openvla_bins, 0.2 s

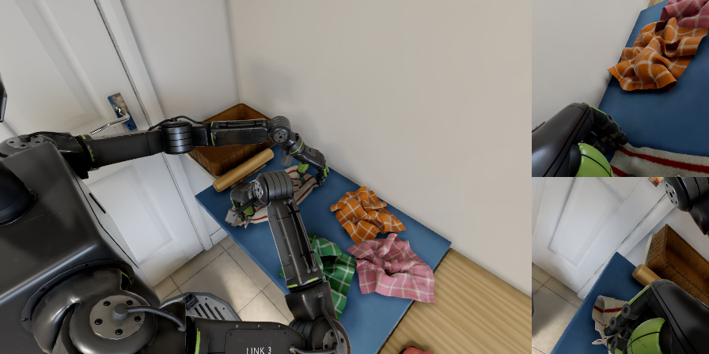R -56 110 736, 5 69 72, -67 -51 54, 0, tips 14 38 125, 25 48 125, 4 48 125, -13 47 122, -28 49 109. L 152 12 878, 4 69 72, -100 -1 7, 37, tips 15 -20 124, 21 -72 126, 4 -72 126, -13 -72 122, -27 -75 110. Base. Camera 669, -4 -69 -72

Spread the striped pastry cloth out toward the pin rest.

128 128 128 128 128 128 0 128 128 128 128 128 128 128 128 128 128 128 128 128 128 128 128 131 131 128 128 128 98 128 128 128 128 128 128 128 128 128 128 128 128 128 128 128 128 128 128
